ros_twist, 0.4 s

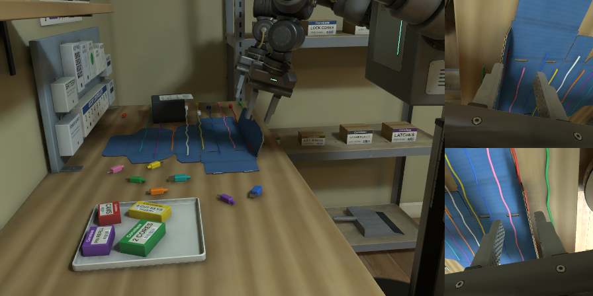R 489 -228 97, 29 14 -94, -94 -14 -31, 40. L 455 58 107, 31 -10 -95, 95 14 29, 40. Base. Camera 487 1054 371, 6 -94 -33, -100 -5 -2

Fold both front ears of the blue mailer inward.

right_twist: {linear: {x: 0.001, y: -0.006, z: 0.000}, angular: {x: 0.00, y: 0.00, z: 0.00}}
right_gripper: {position: 0.040}
left_twist: {linear: {x: -0.008, y: 0.009, z: 0.002}, angular: {x: 0.04, y: -0.01, z: -0.01}}
left_gripper: {position: 0.040}
cmd_vel: {linear: {x: 0.000, y: 0.000}, angular: {z: 0.000}}
